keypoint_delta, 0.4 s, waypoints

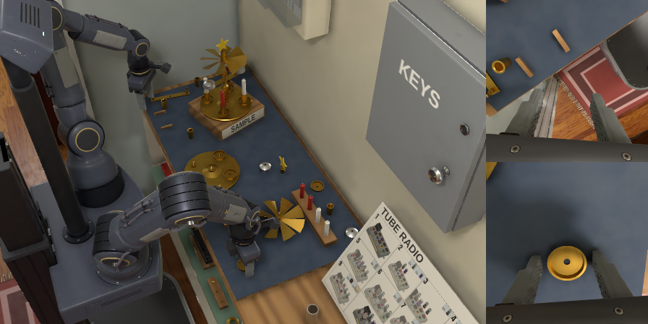R -32 1362 901, 0 100 -1, 40 0 -92, 55. L -350 1250 1464, 0 100 0, -28 0 -96, 51. Base. Camera 1386, -2 73 69, 100 3 0

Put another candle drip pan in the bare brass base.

R500500500509500479491500519 L500500500
